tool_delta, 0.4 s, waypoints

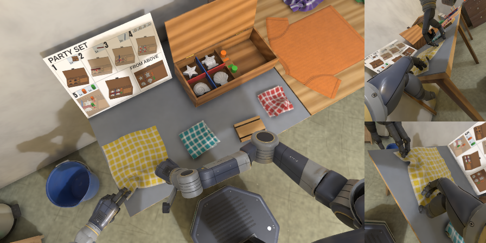R -68 929 79, 10 99 -6, -83 12 55, 29, tips 15 24 124, 24 69 125, 6 69 125, -10 40 66, -21 39 59. L -252 956 -12, 25 87 42, -46 49 -74, 77, tips 15 -1 124, 24 -94 125, 6 -93 125, -10 -40 66, -22 -39 59. Base. Camera 946, -1 95 32, 100 1 0

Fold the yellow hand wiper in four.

R508484505500500500501t500500500i500501500m500500501r500500500l500500500 L513510498503501500499t500501500i500502500m500501500r500500500l500500500 B500500500
